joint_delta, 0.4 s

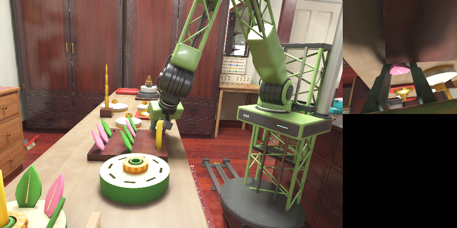R joints -9 43 113 -47 46 -32, 766 -23 806, -9 -55 -83, 99 -16 0, 35. Torso joints 562. Base. Camera 1169 643 1077, -55 -79 -25, -83 56 7

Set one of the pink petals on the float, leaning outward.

R501490500511500486499
